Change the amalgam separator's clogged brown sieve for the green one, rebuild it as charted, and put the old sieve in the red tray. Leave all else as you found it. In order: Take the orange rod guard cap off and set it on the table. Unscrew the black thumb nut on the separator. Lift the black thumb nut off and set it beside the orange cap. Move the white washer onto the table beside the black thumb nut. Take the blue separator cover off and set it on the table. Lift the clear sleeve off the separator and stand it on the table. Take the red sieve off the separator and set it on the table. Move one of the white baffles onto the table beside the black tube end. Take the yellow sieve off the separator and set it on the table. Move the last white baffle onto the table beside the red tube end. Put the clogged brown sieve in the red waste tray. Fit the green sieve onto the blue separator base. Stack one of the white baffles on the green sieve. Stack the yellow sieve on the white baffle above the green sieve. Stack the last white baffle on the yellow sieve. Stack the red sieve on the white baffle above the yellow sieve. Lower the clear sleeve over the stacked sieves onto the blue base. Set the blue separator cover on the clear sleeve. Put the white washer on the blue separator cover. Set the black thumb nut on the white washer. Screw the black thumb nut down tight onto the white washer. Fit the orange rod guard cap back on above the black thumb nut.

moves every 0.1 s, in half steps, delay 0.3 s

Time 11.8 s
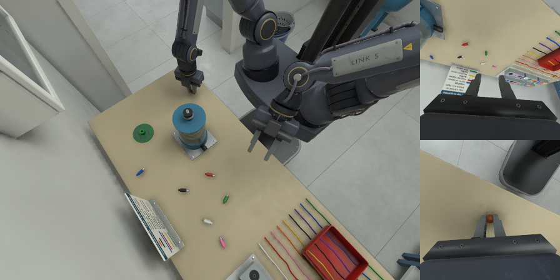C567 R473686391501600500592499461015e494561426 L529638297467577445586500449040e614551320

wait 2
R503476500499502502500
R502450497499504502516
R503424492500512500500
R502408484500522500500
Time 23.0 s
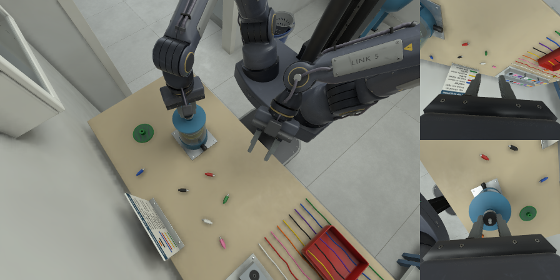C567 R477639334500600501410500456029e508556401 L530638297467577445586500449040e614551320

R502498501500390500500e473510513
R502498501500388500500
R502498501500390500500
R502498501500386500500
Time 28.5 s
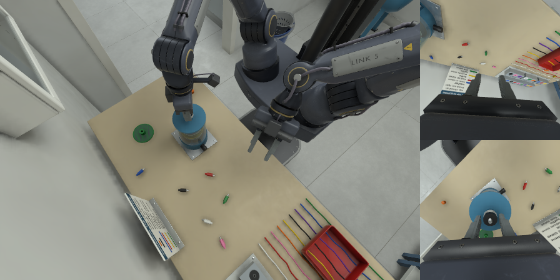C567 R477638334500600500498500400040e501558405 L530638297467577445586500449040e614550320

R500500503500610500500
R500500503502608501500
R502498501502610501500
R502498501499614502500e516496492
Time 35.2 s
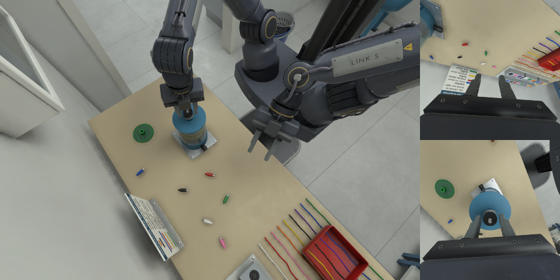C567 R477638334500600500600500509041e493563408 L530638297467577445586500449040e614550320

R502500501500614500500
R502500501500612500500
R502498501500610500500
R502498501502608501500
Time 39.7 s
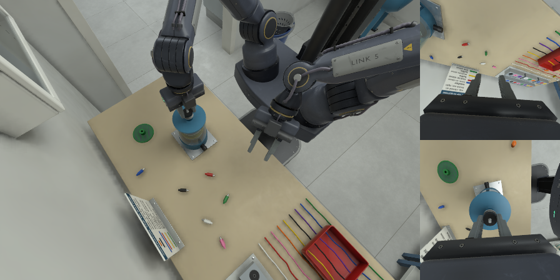C567 R477638334500600500580500561030e490565410 L530638297467577445586500449040e614551320

R502498501500390500500
R502498501500390500500
R500498503500390500500
R500498503500388500500e473526503
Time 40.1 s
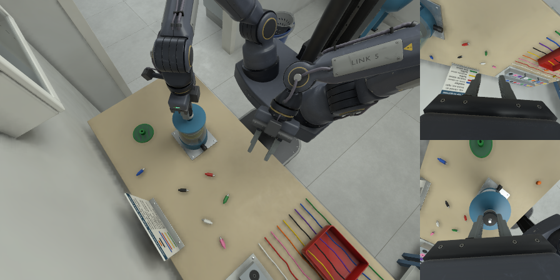C567 R477638334500600500508500600030e486568411 L530638297467577445586500449040e614551320

R502498501500396500500
R502498501500434500500
R502498501500476500500
hold
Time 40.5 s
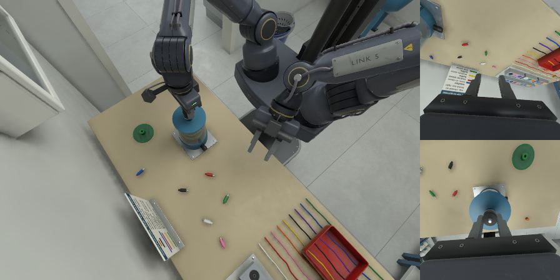C567 R477638334500600500432500574030e481572412 L530638297467577445586500449040e614551320

hold
R502498501500500500510
hold
hold
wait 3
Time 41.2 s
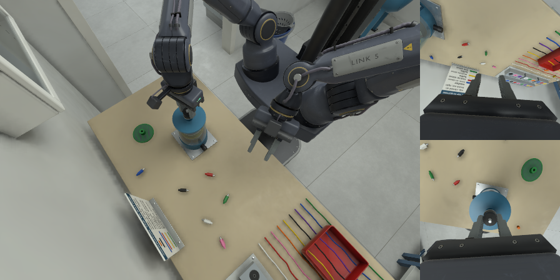C567 R477638334500600500419500559030e479574412 L530638297467577445586500449040e614551320

R503500502500508500500
R503500502500546500500
R502498501500588500500
R502498501502608501500
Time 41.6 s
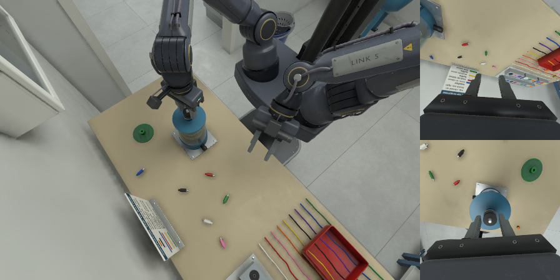C567 R477638334500600500419500559040e480574412 L530638297467577445586500449040e614551320

R500498503502610501500
R500498503500612500500
R502498501499610502500e517486497
R502498501500610500500
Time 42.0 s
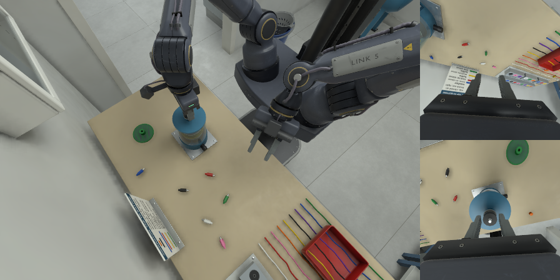C567 R477638334500600500462500592040e483571411 L530638297467577445586500449040e614551320

R502500501500612500500
R502500501500612500500
R502498501500610500500
R502498501500610500500
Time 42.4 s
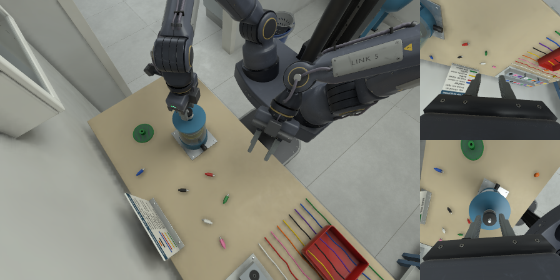C567 R477638334500600500543500590040e487567411 L530638297467577445586500449040e614551320

R502498501500612500500
R502498501500610500500
R500498503500614500500
R502498501500612500500
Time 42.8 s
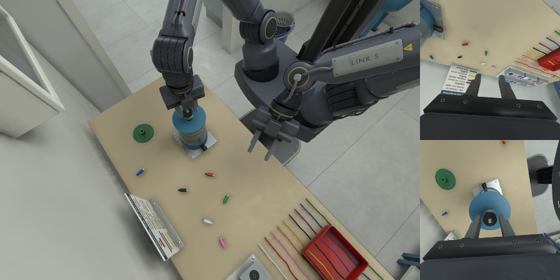C567 R477638334500600500596500528040e492563409 L530638297467577445586500449040e614551320

R502500501500612500500
R502498501500610500500e513492492
R502498501500614500500
R502498501500612500500
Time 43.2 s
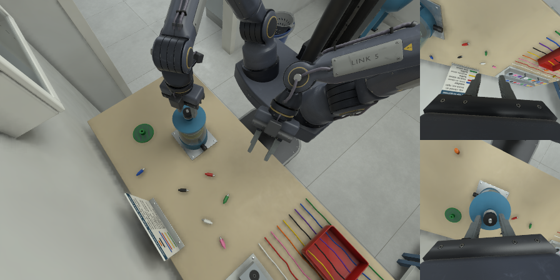C567 R477638334500600500586500448040e497561407 L530638297467577445586500449040e614551320

R500498503500610500500
R500498503500610500500
R502500501500610500500
R502500501500612500500
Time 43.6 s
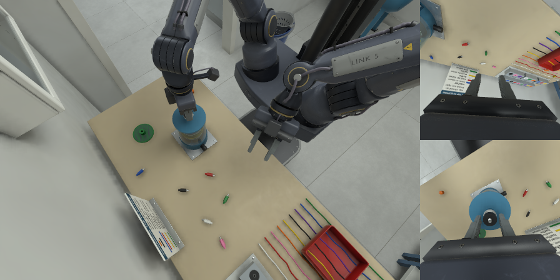C567 R477638334500600500519500402040e501559406 L530638297467577445586500449040e614550320

R502498501500610500500
R503498502500612500500
R502498501500612500500e516496492
R502498501502610501500
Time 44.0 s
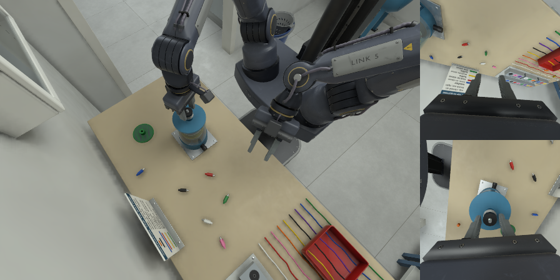C567 R477638334500600500449500414040e505557403 L530638297467577445586500449040e614550320

R502498501502604501500
R502500501499564502500
R500500503
R500498503500504500500
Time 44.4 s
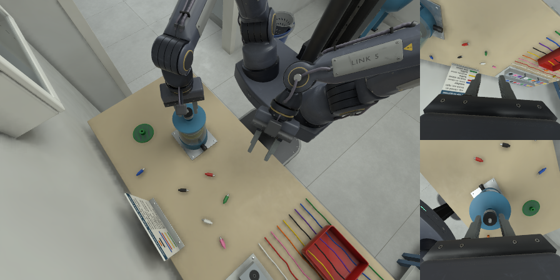C567 R477638334500600500400500491040e509556401 L530638297467577445586500449040e614551320

R502498501500500500460
hold
hold
hold
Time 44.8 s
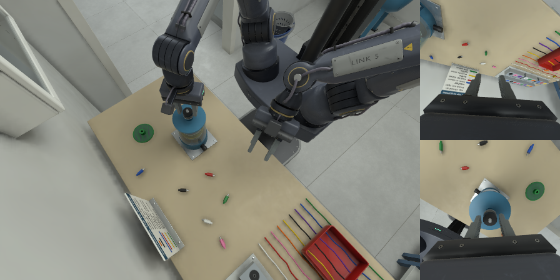C567 R477638334500600500402500519040e511555400 L530638297467577445586500449040e614551320

hold
hold
R500498503500492500500
R500498503500454500500
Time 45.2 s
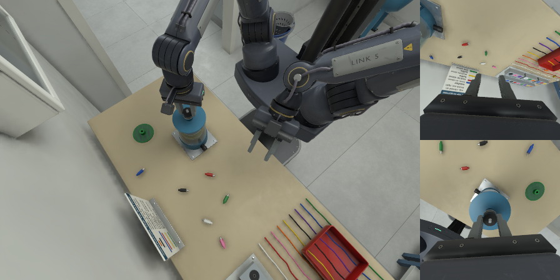C567 R477638334500600500402500519030e511555400 L530638297467577445586500449040e614551320

R500498503500412500500
R500498503500390500500
R500498503500390500500
R500498503500392500500
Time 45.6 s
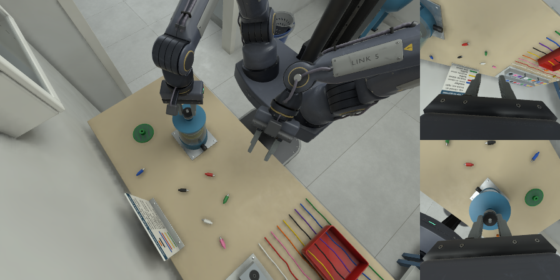C567 R477638334500600500400500495030e510555401 L530638297467577445586500449040e614551320

R500498503500390500500
R500498503500388500500
R500498503500390500500
R502498501500390500500e473512510
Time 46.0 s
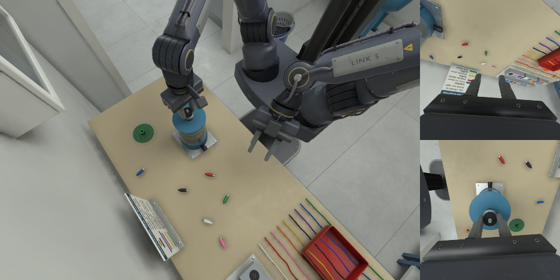C567 R477638334500600500436500423030e506557403 L530638297467577445586500449040e614551320

R502498501500388500500
R502498501500386500500
R502498501500388500500
R502498501500388500500
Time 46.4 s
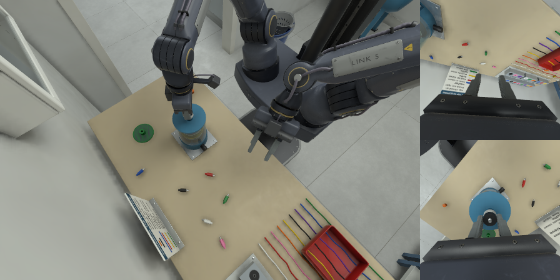C567 R477638334500600500513500401030e502558405 L530638297467577445586500449040e614551320

R502498501500390500500
R502498501500386500500
R502498501500388500500
R502498501500388500500
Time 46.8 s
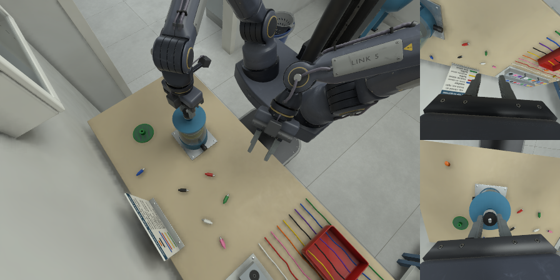C567 R477638334500600500582500443030e497560407 L530638297467577445586500449040e614551320

R502498501500388500500
R502500501500388500500
R502500504500398500500e475516507
R502496504500436500500
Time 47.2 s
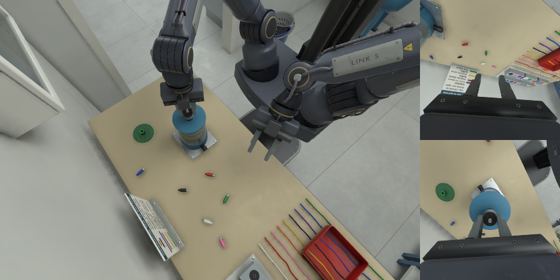C567 R477637334500600500597500524030e493563409 L530638297467577445586500449040e614551320

R502492501
R502492501500496500500
hold
hold
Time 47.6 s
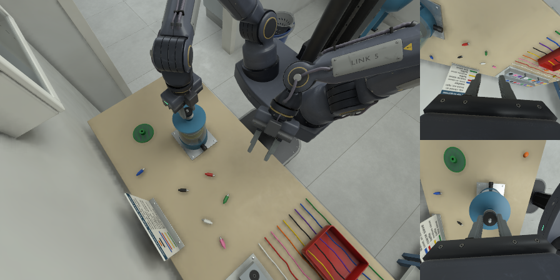C567 R477637334500600500567500574030e489566410 L529638297467577445586500449040e614550320

hold
R502476501
R502456504500502500500
R502454511500508500500
R504466522500514500500
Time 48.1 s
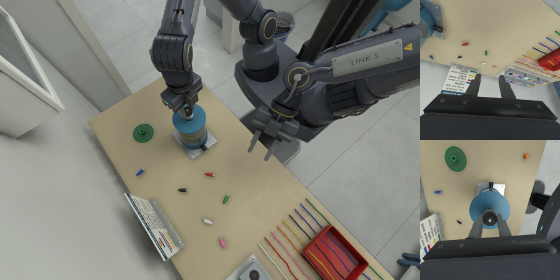C567 R477637334500600500567500575030e489565410 L530638297467577445586500449040e614550320

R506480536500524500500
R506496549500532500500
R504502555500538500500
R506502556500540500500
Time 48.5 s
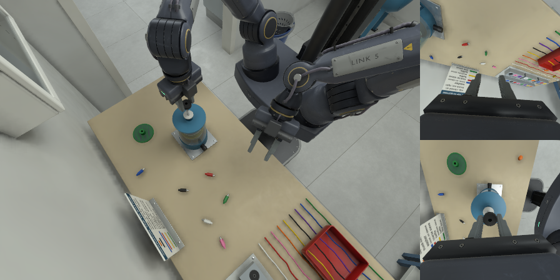C567 R477628336500600500571500571030e492563413 L530638297467577445586500449040e614550320

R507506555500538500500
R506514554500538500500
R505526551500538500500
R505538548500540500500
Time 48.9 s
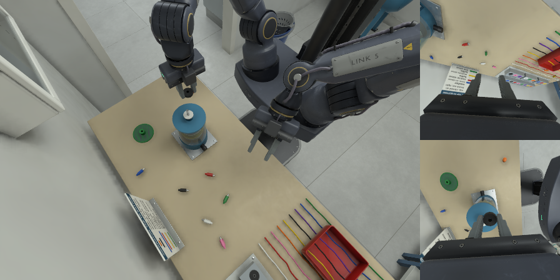C567 R478628347500600500587500549030e497559422 L530638297467577445586500449040e614550320

R505550544502540501500
R505560541503538500500
R506572539500538500500
R505582538500538500500
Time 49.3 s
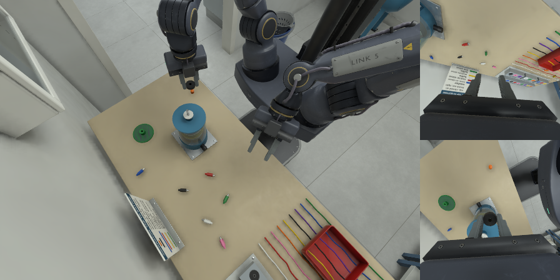C567 R479634358500600499598500522030e503556430 L530638297467577445586500449040e614550320

R505586538500538500500
R504590535500540500500
R504594535499538502500
R504596532499534502500
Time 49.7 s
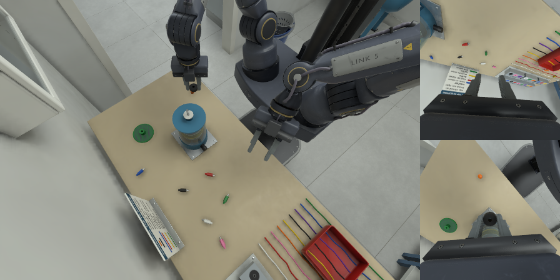C567 R480647365500600500600500497030e503555432 L529638297467577445586500449040e614550320

R504596522500524500500
R503590512500514500500
R502568504e459530468
R502538501499500502518
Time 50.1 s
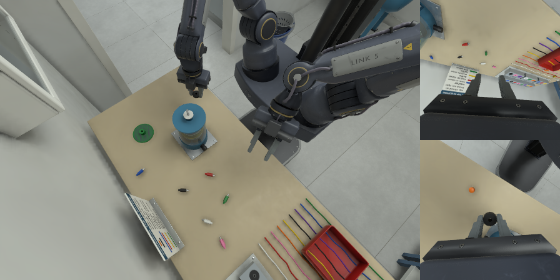C567 R480670373500600500594500466030e498558428 L529638297467577445586500449040e614550320

R502518501
R502504501500500500500
hold
hold
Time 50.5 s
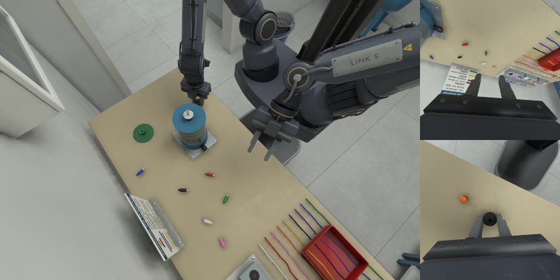C567 R481685375500600500592500460030e489564421 L529638297467577445586500449040e614551320

hold
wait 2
R502476501
R501450498
R500422493
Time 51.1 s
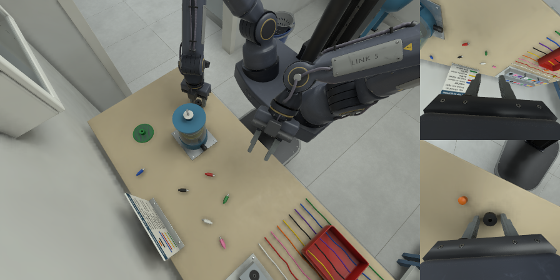C567 R481686375500600500592500460048e489564420 L529638297467577445586500449040e614551320

R502404487
R500394480
R500392476
R500392473
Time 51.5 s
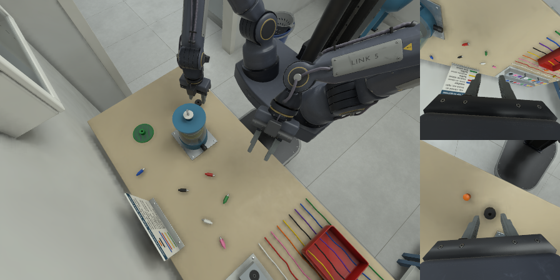C567 R481679374500600500592500460048e494560426 L529638297467577445586500449040e614551320

R500394470
R499398464
R499402454
R494418436
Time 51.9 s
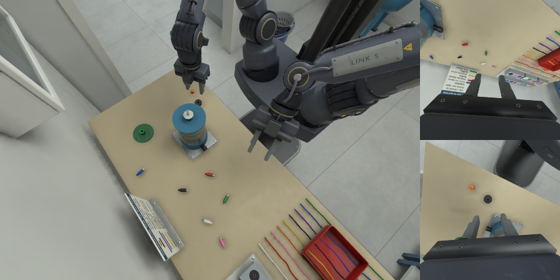C567 R480653369500600500592500460048e504555432 L530638297467577445586500449040e614551320

R494438416
R493466401
R494490399
R495510415
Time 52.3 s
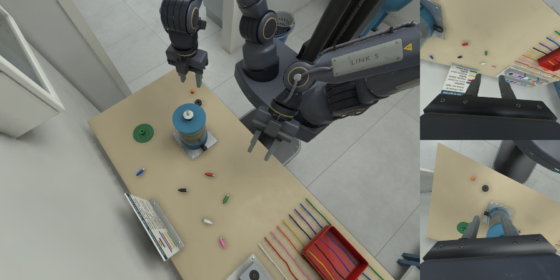C567 R479633359500600500592500460048e505555430 L530638297467577445586500449040e614551320

R497524436
R498538466
R500546490
R502544501
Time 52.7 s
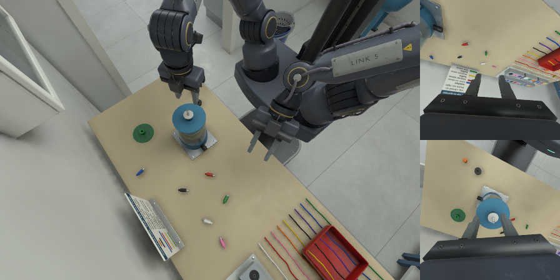C567 R478628340500600500592500460048e497559413 L529638297467577445586500449040e614551320

R500538503
R500522503
hold
R502500501
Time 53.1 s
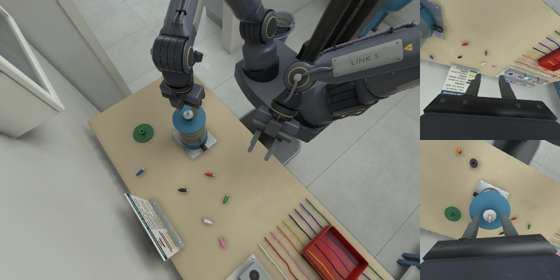C567 R477638334500600500592500460048e494562408 L530638297467577445586500449040e614551320

R502498501500500500460
R502498501500500500460
R502498501500500500460
R502498501500500500460
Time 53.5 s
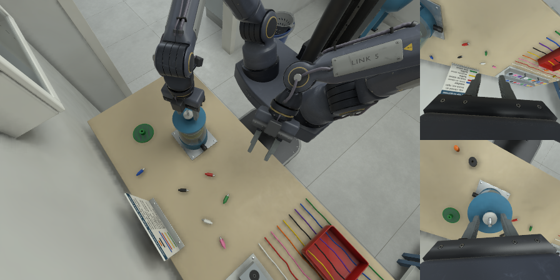C567 R477641334500600500592500460048e494563408 L530638297467577445586500449040e614551320

R502498501500500500469
hold
hold
hold
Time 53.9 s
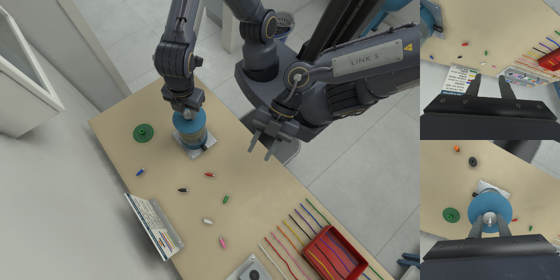C567 R477641334500600500592500460030e494563408 L530638297467577445586500449040e614551320

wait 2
R500480503
R502458504
R504444505
R508444513
R521462535e513484537
R533488556
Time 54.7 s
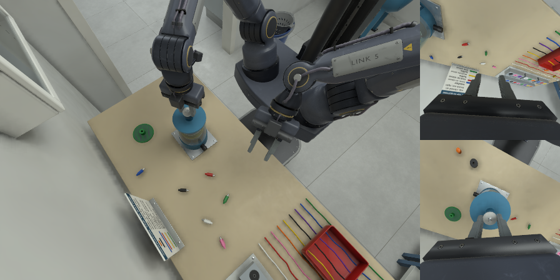C567 R477635334500600500592500460030e495562408 L530638297467577445586500449040e614551320

R540514571
R543534573
R536558563
R531578552
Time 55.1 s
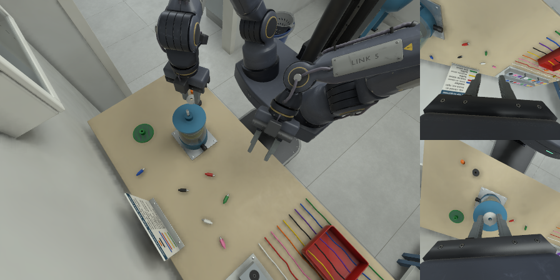C567 R482630343500600500592500460030e498558416 L530638297467577445586500449040e614550320

R524590542
R520592534
R518596530
R517598527
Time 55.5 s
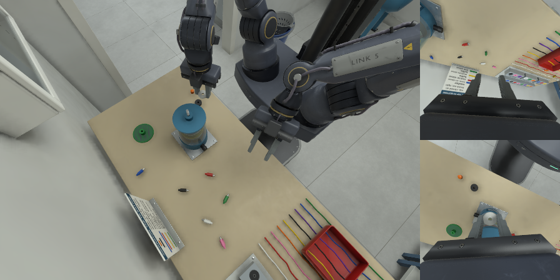C567 R489642354500600500592500460030e503555426 L530638297467577445586500449040e614550320

R516598526
R514594522
R509586514
R507580508
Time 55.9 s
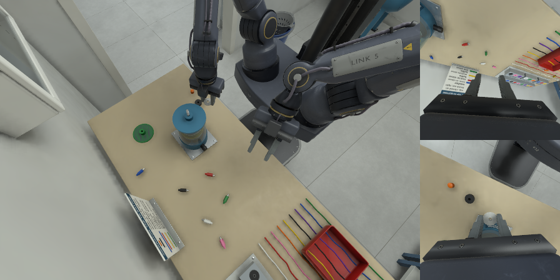C567 R492663361500600500592500460030e500557423 L529638297467577445586500449040e614550320

R503556502
R502536501499500502518
R502514501
R502502501500500500500e492506501
